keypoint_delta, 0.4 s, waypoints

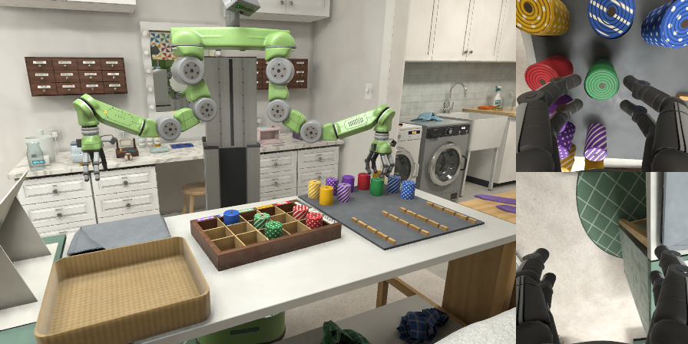R -634 358 1290, 0 100 0, 22 0 -98, 126, tips 18 -74 147, 18 74 147, -18 74 147, -18 -74 147. L 528 423 1465, 0 100 0, 45 0 -89, 51, tips 18 34 147, 18 -34 147, -18 -34 147, -18 33 147. Base. Camera 535, 0 27 96, 100 1 0

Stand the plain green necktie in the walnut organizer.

R500500500t500500500i500500500m500500500r500500500 L499534500499499504503500496i500500500m500500500r500500500 B500500500
